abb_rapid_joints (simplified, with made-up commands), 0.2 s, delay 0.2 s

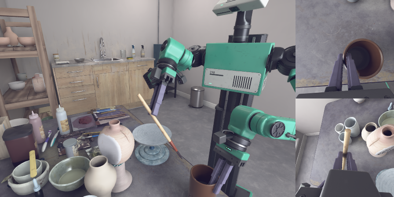R joints 55 38 -49 122 41 -93 86, 552 -102 1057, 63 15 -76, -28 -87 -40, 10. L joints 31 35 -38 101 -143 78 19, 499 90 844, 43 -15 -89, -33 -94 0, 8. Torso joints 762. Camera 899 173 1259, -72 -61 -34, -65 76 -1
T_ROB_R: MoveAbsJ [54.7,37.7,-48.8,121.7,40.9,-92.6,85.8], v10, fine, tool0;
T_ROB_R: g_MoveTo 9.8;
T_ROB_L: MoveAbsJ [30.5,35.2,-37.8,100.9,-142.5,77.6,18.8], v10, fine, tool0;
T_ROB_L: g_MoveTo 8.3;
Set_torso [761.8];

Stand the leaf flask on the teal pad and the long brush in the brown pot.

T_ROB_R: MoveAbsJ [61.1,27.1,-59.9,118.5,35.2,-94.1,81.2], v300, fine, tool0;
T_ROB_R: g_MoveTo 0.0;
T_ROB_L: MoveAbsJ [30.5,35.2,-37.7,101.0,-142.5,77.5,18.8], v10, fine, tool0;
T_ROB_L: g_MoveTo 0.2;
